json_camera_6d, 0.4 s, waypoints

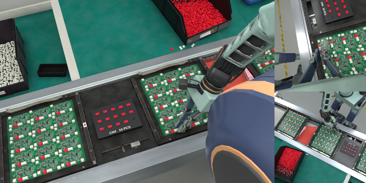R 144 109 978, -36 68 64, -31 -74 60, 8. Base. Camera 898, -6 -62 -78
{"arm": {"position": [0.144, 0.109, 0.978], "rotation": [-0.882, -0.018, -0.472, -0.308, -0.735, 0.604], "gripper": 0.008}, "base": [0.000, 0.000, 0.000]}

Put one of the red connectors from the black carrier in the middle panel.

{"arm": {"position": [0.143, 0.108, 0.978], "rotation": [-0.883, -0.015, -0.469, -0.308, -0.734, 0.605], "gripper": 0.005}, "base": [0.000, 0.000, 0.000]}
